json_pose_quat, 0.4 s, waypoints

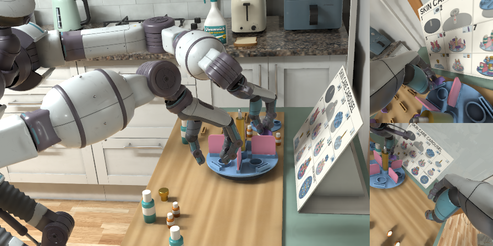R 802 -293 213, -1 0 -100, 95 30 -1, 38, tips 21 29 153, 34 87 155, 9 87 155. L 912 81 107, 5 2 -100, -70 -72 -5, 0, tips 21 -46 153, 34 -65 155, 9 -67 154. Base. Camera 963 -1377 821, -18 89 -42, 98 16 -8
{"right": {"position": [0.802, -0.293, 0.213], "rotation": [0.003, -0.590, -0.807, 0.004], "gripper": 0.038, "thumb": [0.021, 0.029, 0.153], "index": [0.034, 0.087, 0.155], "middle": [0.009, 0.087, 0.155]}, "left": {"position": [0.912, 0.081, 0.107], "rotation": [0.018, -0.926, 0.376, -0.018], "gripper": 0.000, "thumb": [0.021, -0.046, 0.153], "index": [0.034, -0.065, 0.155], "middle": [0.009, -0.067, 0.154]}, "base": [0.000, 0.000, 0.000]}

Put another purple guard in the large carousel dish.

{"right": {"position": [0.803, -0.293, 0.213], "rotation": [0.004, -0.595, -0.804, 0.002], "thumb": [0.022, 0.029, 0.153], "index": [0.034, 0.087, 0.154], "middle": [0.009, 0.088, 0.155]}, "left": {"position": [0.915, 0.083, 0.101], "rotation": [0.023, -0.928, 0.372, -0.022], "thumb": [0.022, -0.057, 0.150], "index": [0.033, -0.059, 0.153], "middle": [0.009, -0.062, 0.152]}}
